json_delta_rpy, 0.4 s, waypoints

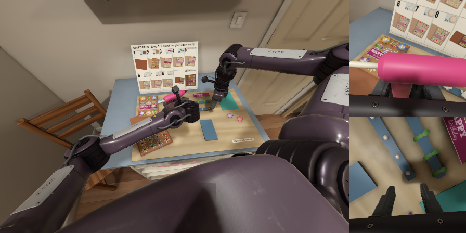R 456 -421 76, 0 0 -100, 74 -67 0, 44. L 518 -166 132, 83 12 -55, 14 -99 0, 47. Base. Head -23 55. Camera 122 -32 600, 53 -22 -82, -38 -92 0

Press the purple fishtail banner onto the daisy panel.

{"right": {"position": {"x": 0.9, "y": 0.1, "z": 0.1}, "rotation": {"roll": 0.0, "pitch": 0.0, "yaw": 2.0}}, "left": {"position": {"x": -0.4, "y": 7.5, "z": 1.3}, "rotation": {"roll": 0.0, "pitch": 0.0, "yaw": -0.3}, "grip": 0.42}, "base": {"forward": 0.2, "left": 0.2, "turn_left": 0.0}}
